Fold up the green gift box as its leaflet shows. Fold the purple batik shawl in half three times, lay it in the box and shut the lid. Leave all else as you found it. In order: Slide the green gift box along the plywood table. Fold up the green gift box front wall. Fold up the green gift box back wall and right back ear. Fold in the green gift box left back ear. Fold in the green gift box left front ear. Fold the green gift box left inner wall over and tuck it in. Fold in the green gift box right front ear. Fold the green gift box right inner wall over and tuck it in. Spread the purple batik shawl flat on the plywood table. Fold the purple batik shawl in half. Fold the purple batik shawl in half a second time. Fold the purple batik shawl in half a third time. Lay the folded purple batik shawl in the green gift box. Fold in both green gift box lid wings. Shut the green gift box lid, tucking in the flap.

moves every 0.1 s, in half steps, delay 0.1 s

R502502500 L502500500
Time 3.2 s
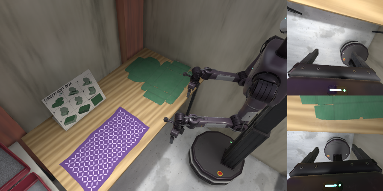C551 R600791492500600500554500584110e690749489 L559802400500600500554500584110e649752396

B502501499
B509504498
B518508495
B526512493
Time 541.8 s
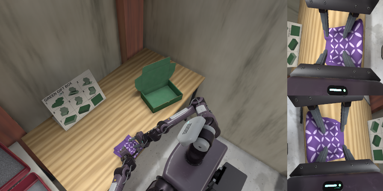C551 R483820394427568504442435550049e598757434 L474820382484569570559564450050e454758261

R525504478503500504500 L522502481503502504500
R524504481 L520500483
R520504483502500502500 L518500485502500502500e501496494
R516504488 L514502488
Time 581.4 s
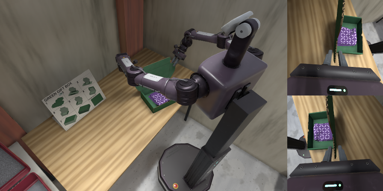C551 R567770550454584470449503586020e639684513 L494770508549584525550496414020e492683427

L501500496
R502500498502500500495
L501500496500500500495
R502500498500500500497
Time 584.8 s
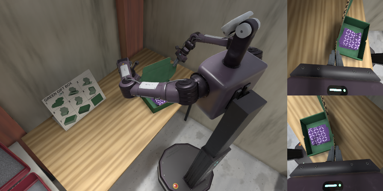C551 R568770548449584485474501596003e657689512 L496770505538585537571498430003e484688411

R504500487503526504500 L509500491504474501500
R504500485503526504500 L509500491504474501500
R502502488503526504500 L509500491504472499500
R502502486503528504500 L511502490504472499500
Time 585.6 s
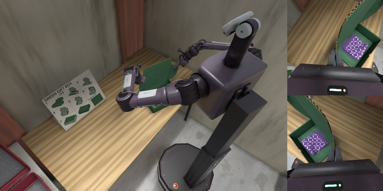C551 R569770543445583511515497599002e673694505 L500770502517583553593503465002e481693393

R502504486503530506500 L513502492506470499500
R502502486503528504500 L511502492506472501500
R503502490503516504500 L507502495504484499500
R501502494500506502500
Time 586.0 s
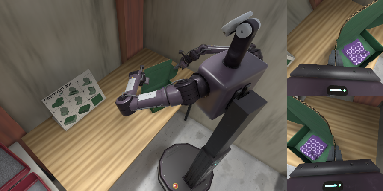C551 R570770540446580525535495593002e678696502 L502770500505581559599505485002e482695388

R500502498 L502502498500498500500
hold
hold
hold
hold
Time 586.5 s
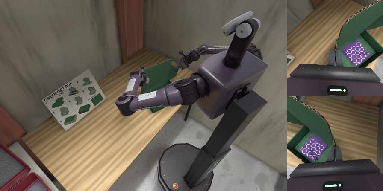C551 R570770540446580525536495593002e678697502 L502770500504581559599505486002e482695388

L500502500
R500502500
hold
hold
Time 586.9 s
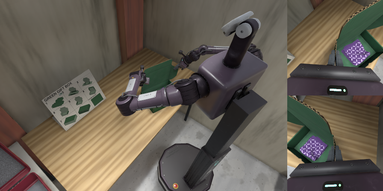C551 R570770540446580525536495593002e678697502 L502770500505581559599505486002e482695388

R501502492503514504500e504498499 L507502495504486501500
R500504486505528505500e507506493 L513504492506472501500
R501504482505534507500 L517504490508466501500
R501504480503534508500 L517504490508466499500
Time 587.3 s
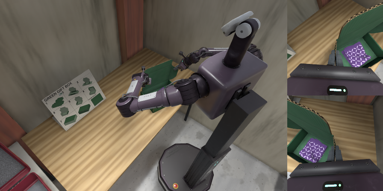C551 R570771539448579534548494587002e679697501 L504771499496579561600506500002e482696387

R500506482503532510500 L515504490510468499500
R500506482505532509500 L515506492510468501500
R501506482505530509500 L515506492510470501500
R501506482505528509500 L517506490512472500500
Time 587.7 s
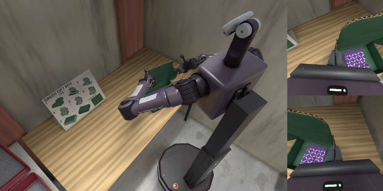C551 R570771535454574549569495572002e679701498 L507772498480574564597505525002e484700385

R501506482506526511500 L515506490512474500500
R501508482506524511500 L514508488512476500500
R503508481508522511500 L514508488514478502500
R505510481510520511500e481508507 L514510486514480502500e503504520
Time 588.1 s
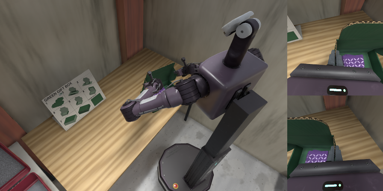C551 R570773531459568561582498557002e678705496 L510773495467568565590502544002e487705385

R505510481510518513500 L514510486516482502500
R505512481510516513500 L514512486517484504500
R507514481512512512500 L514514484517488506500
R509514481514508510500 L512512482517492506500
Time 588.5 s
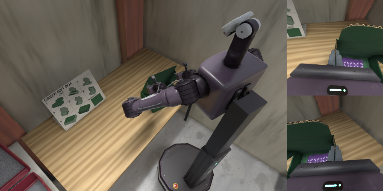C551 R571775527462559571589502546002e673707498 L513775493456560567583498555002e488706391

R506508487509504507500 L507508489
R503504495 L501502496
hold
hold
R503504495505502503500 L501504496505498503500
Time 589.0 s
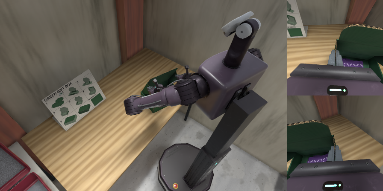C551 R572776525461554574590503544002e669709498 L514776491454555570582497557002e489707395

R505508491507502505500 L505506491509498505500
R507510491509500505500 L505508489509498505500
R509510489509500505500 L507510489509500505500
R508514487511502507500 L506512487511500507500
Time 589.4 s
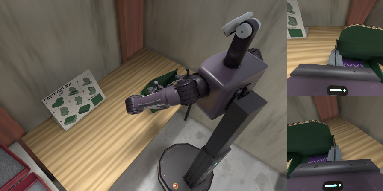C551 R573777524460550577589504544002e667711497 L515777490452550572582496557002e491709398

R508514487511502509500 L508514485513498506500
R508516487513502508500 L508516485513498506500
R510516486513502508500 L508516485513500508500
R510518484513500508500 L508516485515500508500
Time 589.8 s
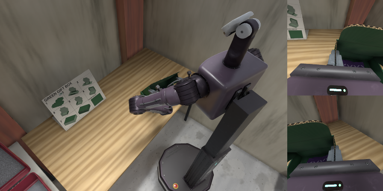C551 R574780521458541581589505545002e663716494 L516780487450541576582496556002e495713401

R510520484515500508500e489532467 L508518483515498508500e535538491
R510520484516502510500e494536458 L510518483515498508500e541542478
R510520484514502510500e498536454 L510518484515498508500e543544464
R508520487514502510500e497536450 L508520487515500508500e547544457
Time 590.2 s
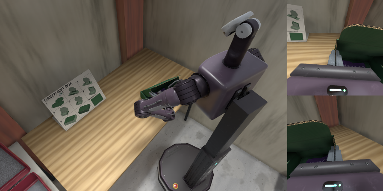C551 R576784518455528585589505545002e660723487 L518784484448529580583495556002e503721399

R508522487516502510500e497536448 L508520487515500508500e549542459
R506520487515502508500e495534446 L506520487515498508500e550536467
R507520489513500508500e495530446 L506520487513498506500e549530475
R507520489511500509500e491526449 L507518489513500506500e548526479
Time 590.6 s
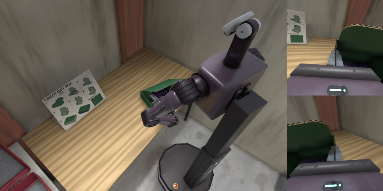C551 R577788516454515587589506546002e660730476 L520788481446516583583494555002e514730390

R509520489511502509500e487524449 L507518489513500506500e548522483
R507518491511502507500e483520452 L505518491511500505500e547520489
R505516493509502505500e484516458 L503516492511498505500e544516494
R505514493509502505500e483514462 L503514492509498505500e542514496
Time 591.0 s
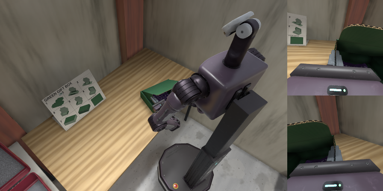C551 R579792514453505588588507547002e657735465 L521792479446505584584494554002e524735387

R505514493507500505500e483512468 L503512494506500503500e536512497
Re489506479 L501508496504500501500
R502504498500502502500
hold
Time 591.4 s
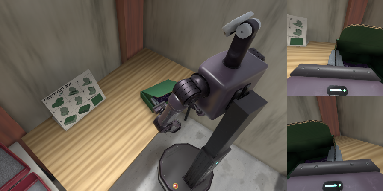C551 R579794513453499588588507547002e654738459 L521794479446499584584494554002e531737386

hold
hold
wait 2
L500498498
hold
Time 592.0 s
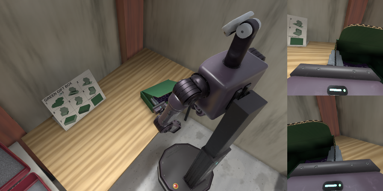C551 R579794513453499588588507547002e654738459 L521794479446499584584494554002e531737386

hold
hold
L500500498502498500526
hold
hold
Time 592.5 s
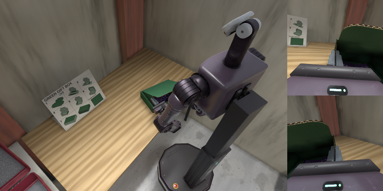C551 R579794513453499588588507547002e654738459 L521794478445499584584494554008e531737386

hold
R502500498
L502502498
hold
hold
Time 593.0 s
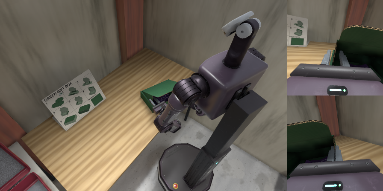C551 R579794513454499589588507546002e654738459 L521794478445499584584493555028e532738387

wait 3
L509502489496504501500
L515502478494508503500
L515500474494510503500e479496469
L515500476496512503500e481496466
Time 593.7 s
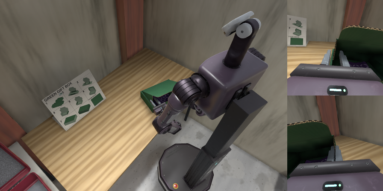C551 R579794513454499589588507546002e654738459 L523794475449501586586496551028e528737382

L513498476497512505500e482494470
L513500476495512505500e480490472
L509500479495514505500e476488473
L509500479495514507500e474488473
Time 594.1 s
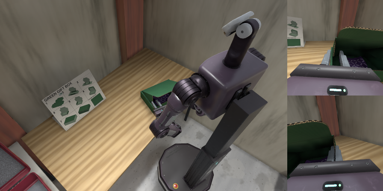C551 R579794513454499589588507546002e654737459 L526794470458503591591501542028e524735376

L507498481495516507500e472486472
L503498481493518507500e469482468
L500498482493520509500e463476467
L499498480493524509500e459472469
